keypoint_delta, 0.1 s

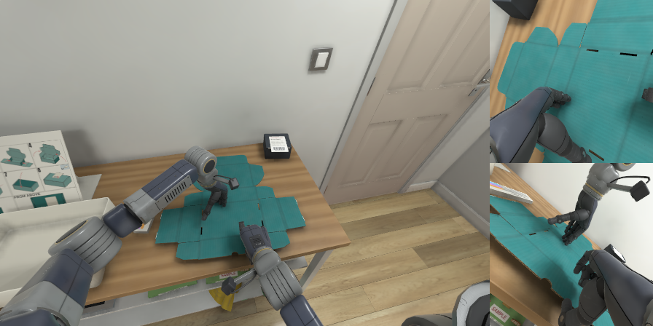R 4 627 284, -10 95 30, -30 -31 90, 31, tips 16 14 108, 16 77 108, 6 44 74, -10 40 66, -22 39 59. L -108 613 401, -23 89 -40, -42 -46 -78, 96, tips 15 12 123, 21 -106 124, 3 -108 125, -13 -107 122, -28 -104 102. Base. Camera 659, 0 69 72, 100 0 0

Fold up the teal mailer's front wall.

R499499503498499506501501497t500505498i500500500m500500500l500500500 L499510498499494496498499493t500500500m502499501 B500500500
